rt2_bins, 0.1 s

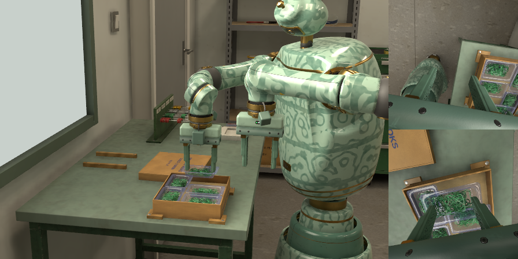R 491 140 887, 0 0 -100, -91 42 0, 64. L 397 350 962, 0 0 -100, 87 -49 0, 60. Base. Camera 850 1479 1367, -24 -94 -26, -97 25 0

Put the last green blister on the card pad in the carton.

0 123 129 125 128 128 128 100 128 128 128 128 128 128 116 128 128 128
